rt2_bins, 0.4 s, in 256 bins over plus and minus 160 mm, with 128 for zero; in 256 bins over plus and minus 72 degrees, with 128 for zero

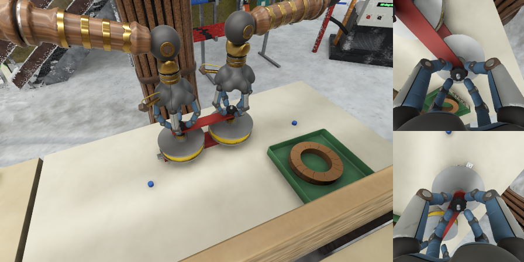R 530 -102 146, 0 0 -100, -94 33 0, 48, tips 0 -34 179, 34 0 179, 0 34 179, -33 0 179. L 532 109 146, 0 0 -100, -99 -13 0, 48, tips 0 34 179, 34 0 179, 0 -34 179, -34 0 179. Base. Camera 1024 -192 627, -66 21 -73, 36 93 -6

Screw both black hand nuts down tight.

0 128 128 128 128 128 201 199 128 131 128 124 128 128 128 124 128 133 128 128 128 128 128 128 128 201 199 128 125 128 124 128 128 128 132 128 132 128 128 128 128 128
